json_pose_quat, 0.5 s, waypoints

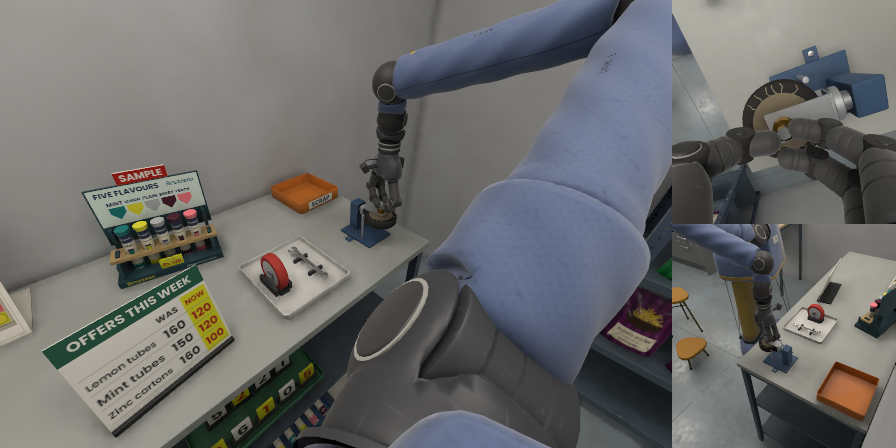R 318 -824 128, -1 0 -100, 74 -67 -1, 1, tips 0 -15 159, 15 13 161, -15 5 157. Base. Head -62 34. Camera 92 -88 579, 39 -73 -56, -88 -47 0
{"arm": {"position": [0.318, -0.824, 0.128], "rotation": [0.002, -0.914, -0.405, 0.002], "gripper": 0.001, "thumb": [0.000, -0.015, 0.159], "index": [0.015, 0.013, 0.161], "middle": [-0.015, 0.005, 0.157]}, "base": [0.000, 0.000, 0.000], "head": [-1.084, 0.591]}

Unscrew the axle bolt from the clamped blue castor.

{"arm": {"position": [0.326, -0.826, 0.127], "rotation": [0.002, -0.613, -0.790, 0.000], "gripper": 0.000, "thumb": [0.000, -0.008, 0.155], "index": [0.015, 0.005, 0.156]}, "head": [-1.083, 0.591]}
